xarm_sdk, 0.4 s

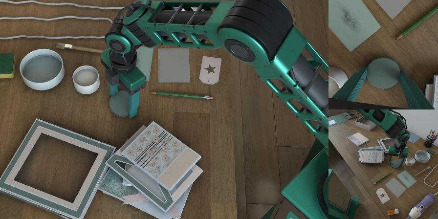R 468 -665 15, 7 0 -100, 8 100 0, 76. Camera 944 -13 1283, -36 -38 -85, -73 68 1
arm.set_servo_cartesian([467.8, -665.3, 15.3, 179.8, 3.9, 175.1])
arm.set_gripper_position(506)

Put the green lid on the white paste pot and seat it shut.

arm.set_servo_cartesian([473.1, -686.1, 56.6, 179.8, 3.9, 175.1])
arm.set_gripper_position(399)
